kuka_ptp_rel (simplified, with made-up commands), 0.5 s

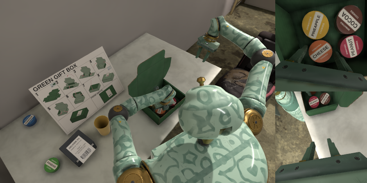R joints 130 59 -124 69 -98 116 -137, 495 -453 1154, -4 23 -97, 97 24 1, 40. L joints 85 -8 -98 82 -140 97 53, 412 -125 936, 17 -3 -98, -18 -98 0, 86. Torso joints 364. Base. Camera -20 263 1835, 55 -29 -79, -48 -88 -1

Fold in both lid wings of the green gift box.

R: PTP_REL {A1 -5.11, A2 -15.21, A3 5.15, A4 -9.49, A5 3.64, A6 -0.85, A7 6.37}
L: PTP_REL {A1 13.44, A2 4.24, A3 2.66, A4 7.07, A5 8.26, A6 6.41, A7 -14.23}
